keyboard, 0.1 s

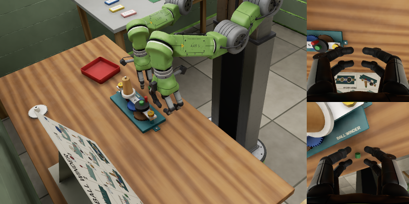R -123 885 1119, 0 100 0, -21 0 98, 30, tips 18 -23 147, 18 23 146, -18 23 147, -18 -23 146. L -30 781 835, 0 100 0, 58 0 -81, 18, tips 18 17 131, 18 -17 130, -18 -17 130, -18 17 130. Base. Camera 1780, -7 67 74, 100 10 0

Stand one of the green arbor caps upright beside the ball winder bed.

R> a2 f2 s1 q1 x2 thumb 0 1 1 index 0 -2 -1 middle 0 -2 1 ring 0 3 -1 L> x1
